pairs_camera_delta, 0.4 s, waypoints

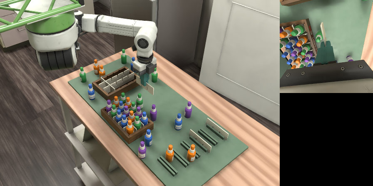R 21 -49 1297, 0 74 67, 77 -43 48, 2. Base. Camera 992, 0 -74 -67

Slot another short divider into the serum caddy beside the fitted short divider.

position x=-117 y=-60 z=+76 rotation rx=+0.0 ry=-0.4 rz=-0.4 grip=-2 | base forward=+0 left=+0 turn_left=+0.0
